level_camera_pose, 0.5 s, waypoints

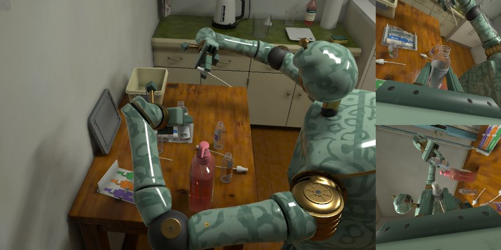R 69 551 1032, -7 15 -99, -37 92 17, 25. L -8 586 795, 49 56 66, 87 -35 -35, 37. Base. Camera 1618, 1 60 80, 100 -1 0
R517638508493515401463592517025 L498646449549556566587465465037 B500500500

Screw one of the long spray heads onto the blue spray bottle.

R511619488499478403403525495020 L498646449549556566587465465033
